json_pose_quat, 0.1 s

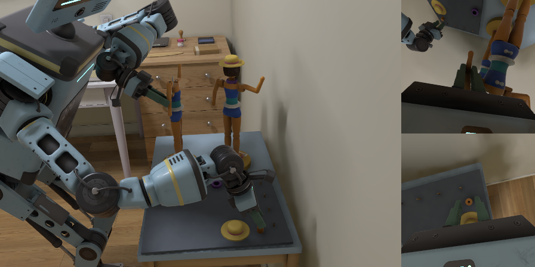R 693 -324 56, 42 3 -91, 6 -100 0, 30. L 428 -54 288, 84 -17 -51, 11 98 -15, 13. Base. Camera 595 -1066 741, -6 87 -49, 100 4 -5
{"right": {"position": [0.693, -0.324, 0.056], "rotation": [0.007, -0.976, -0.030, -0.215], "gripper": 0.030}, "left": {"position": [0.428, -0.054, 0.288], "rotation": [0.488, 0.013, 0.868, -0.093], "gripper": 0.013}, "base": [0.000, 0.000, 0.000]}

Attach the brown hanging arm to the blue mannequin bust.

{"right": {"position": [0.693, -0.325, 0.056]}, "left": {"position": [0.427, -0.054, 0.285], "rotation": [0.490, 0.010, 0.867, -0.094], "gripper": 0.009}}
